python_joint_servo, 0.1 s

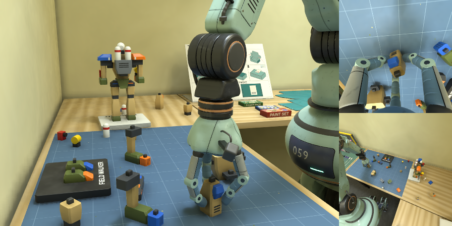R joints -15 33 105 -4 33 68, 450 128 811, 0 0 -100, 65 -76 0, 32, tips 0 -23 146, 21 12 146, -21 12 146. Torso joints 236. Base. Camera 776 585 1099, -45 -86 -23, -89 46 0
arm.servo_j([-0.259, 0.575, 1.826, -0.071, 0.579, 1.179])
arm.gripper.move(0.032)
arm.move_thumb(0.000, -0.023, 0.146)
arm.move_index(0.021, 0.012, 0.146)
arm.move_middle(-0.021, 0.012, 0.146)
torso.move(0.236)
base.move(0.000, 0.000, 0.000)

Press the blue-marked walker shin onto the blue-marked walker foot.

arm.servo_j([-0.259, 0.562, 1.827, -0.070, 0.591, 1.172])
arm.gripper.move(0.017)
arm.move_thumb(0.000, -0.011, 0.141)
arm.move_index(0.005, 0.003, 0.139)
arm.move_middle(-0.006, 0.004, 0.139)
